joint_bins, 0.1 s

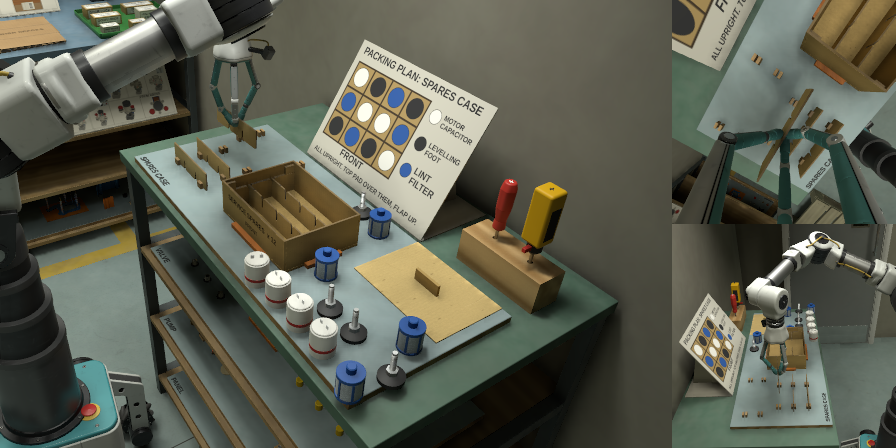R joints 120 5 -113 80 -61 76 53, 511 126 129, 0 0 -100, -98 -22 0, 0, tips 0 -7 199, 5 4 199, -3 4 199. Torso joints 298. Base. Camera 112 -1102 764, 39 72 -57, 90 -44 7

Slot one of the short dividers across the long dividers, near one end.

128 135 128 133 125 129 113 26 128 128 128 128 128 128 128 128 128 128 128 128 128
